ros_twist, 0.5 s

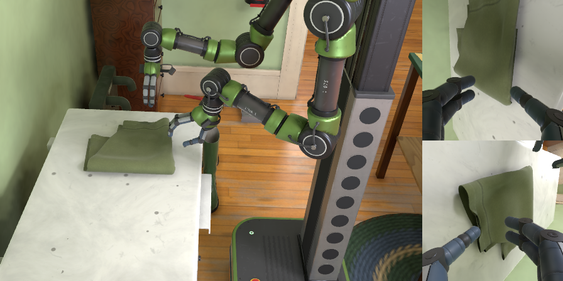R 576 -119 948, 2 67 -74, 3 74 67, 35, tips 0 -27 145, 12 25 146, -12 25 146. L 461 83 948, 71 1 -71, -71 -2 -71, 50, tips 0 34 145, 12 -33 147, -12 -33 147. Base. Camera 393 1362 1929, -2 -79 -61, -100 0 4

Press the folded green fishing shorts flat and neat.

right_twist: {linear: {x: 0.056, y: 0.051, z: -0.009}, angular: {x: 0.00, y: 0.00, z: -0.20}}
right_gripper: {position: 0.035}
right_thumb: {thumb_x: 0.000, thumb_y: 0.000, thumb_z: 0.000}
right_index: {index_x: 0.000, index_y: 0.000, index_z: 0.000}
right_middle: {middle_x: 0.000, middle_y: 0.000, middle_z: 0.000}
left_twist: {linear: {x: 0.097, y: 0.028, z: 0.011}, angular: {x: 0.00, y: 0.00, z: 0.00}}
left_gripper: {position: 0.040}
left_thumb: {thumb_x: 0.000, thumb_y: -0.010, thumb_z: -0.001}
left_index: {index_x: 0.000, index_y: 0.008, index_z: -0.002}
left_middle: {middle_x: 0.000, middle_y: 0.009, middle_z: -0.001}
cmd_vel: {linear: {x: 0.000, y: 0.000}, angular: {z: 0.000}}
